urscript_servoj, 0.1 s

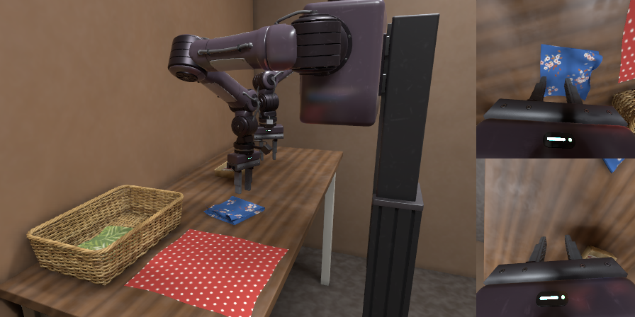R joints 98 68 -123 126 -67 -12 27, 334 -271 117, 0 0 -100, 89 46 0, 37. L joints 88 -2 -117 97 -67 -6 -11, 341 -37 73, 2 7 -100, 33 94 7, 36. Torso joints 784. Base. Camera -73 930 489, 39 -88 -29, -92 -40 -3
servoj([1.7067, 1.1856, -2.1450, 2.2035, -1.1720, -0.2154, 0.4768]) # right
rq_move(170) # right
servoj([1.5414, -0.0350, -2.0507, 1.6978, -1.1687, -0.1027, -0.1849]) # left
rq_move(171) # left
set_torso([0.784])
set_base([0.000, 0.000, 0.0000])

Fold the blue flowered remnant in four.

servoj([1.7100, 1.2531, -2.1474, 2.1970, -1.1771, -0.2157, 0.4748]) # right
servoj([1.5058, -0.1064, -2.0552, 1.6116, -1.1634, -0.1014, -0.1904]) # left
